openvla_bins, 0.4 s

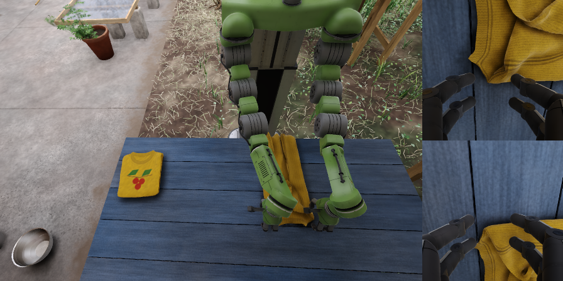R 230 312 867, 6 49 87, 4 -87 49, 47, tips 18 -32 146, 18 32 147, -18 31 147, -18 -32 147. L 428 309 854, 7 49 87, 5 -87 49, 47, tips 19 32 147, 18 -32 147, -18 -32 146, -18 32 147. Base. Camera 1750, -6 -55 -83

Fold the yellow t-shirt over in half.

128 129 130 129 128 128 96 128 128 128 128 128 128 128 128 128 128 128 128 128 130 129 128 128 128 95 128 128 128 128 128 128 128 128 128 128 128 128 128 128 128
